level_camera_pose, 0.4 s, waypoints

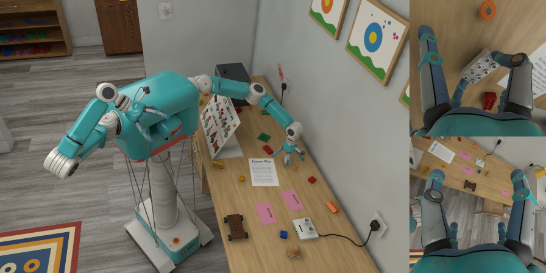R -175 804 964, 75 67 -3, -18 16 -97, 126, tips 0 -73 123, 72 0 123, 0 72 123, -72 0 123. L 492 1382 1369, 0 100 -2, -19 -2 -98, 56, tips 0 38 123, 85 0 117, 0 -32 122, -85 0 117. Base. Camera 1412, 1 67 75, 100 -1 0
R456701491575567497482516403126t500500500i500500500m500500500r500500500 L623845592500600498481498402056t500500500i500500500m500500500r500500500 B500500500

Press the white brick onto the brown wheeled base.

L610833575507599487461491408042t500464482m500547467
